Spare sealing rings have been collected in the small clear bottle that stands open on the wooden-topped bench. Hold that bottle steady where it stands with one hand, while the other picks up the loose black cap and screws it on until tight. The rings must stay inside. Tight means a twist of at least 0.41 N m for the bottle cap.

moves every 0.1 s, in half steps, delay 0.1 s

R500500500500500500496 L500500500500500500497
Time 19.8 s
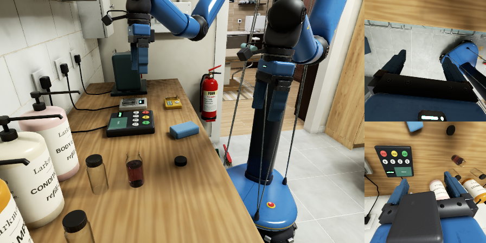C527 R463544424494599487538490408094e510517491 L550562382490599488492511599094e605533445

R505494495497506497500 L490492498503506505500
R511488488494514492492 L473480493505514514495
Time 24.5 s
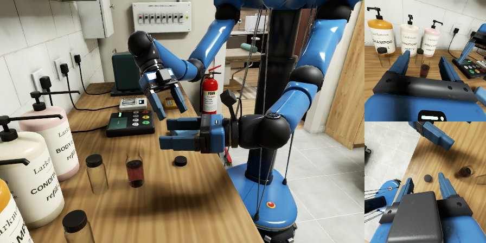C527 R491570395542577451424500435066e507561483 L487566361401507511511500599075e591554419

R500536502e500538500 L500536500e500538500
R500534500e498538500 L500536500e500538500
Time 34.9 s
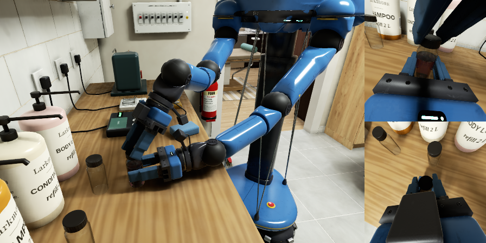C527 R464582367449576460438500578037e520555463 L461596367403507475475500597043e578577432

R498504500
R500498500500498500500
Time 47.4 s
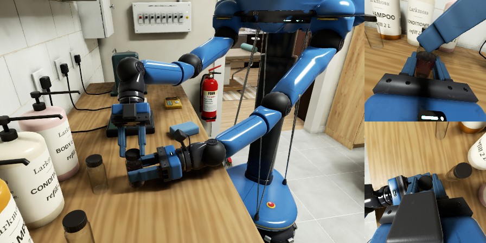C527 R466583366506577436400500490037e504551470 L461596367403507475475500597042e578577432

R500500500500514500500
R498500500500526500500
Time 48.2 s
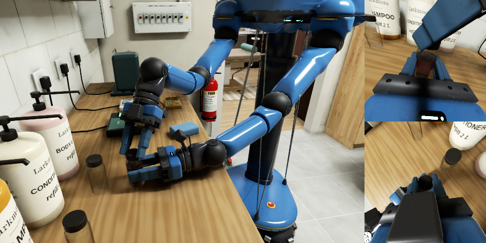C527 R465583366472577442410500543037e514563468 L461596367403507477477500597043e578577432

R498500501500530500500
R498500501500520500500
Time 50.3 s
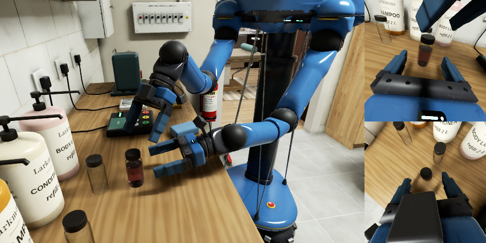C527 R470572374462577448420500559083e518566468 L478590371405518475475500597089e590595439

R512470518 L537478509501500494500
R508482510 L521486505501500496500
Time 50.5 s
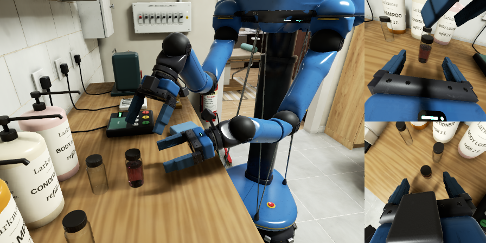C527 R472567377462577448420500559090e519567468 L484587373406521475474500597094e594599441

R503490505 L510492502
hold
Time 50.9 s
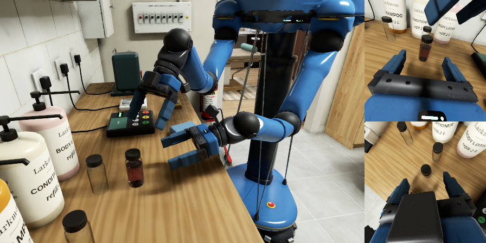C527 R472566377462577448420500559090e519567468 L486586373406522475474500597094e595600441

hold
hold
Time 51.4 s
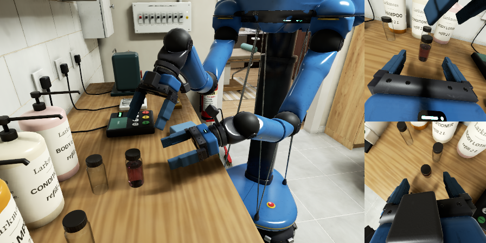C527 R472566377462577448420500559090e519567468 L485586373406522475474500597094e595600441

L500498500
hold
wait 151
done
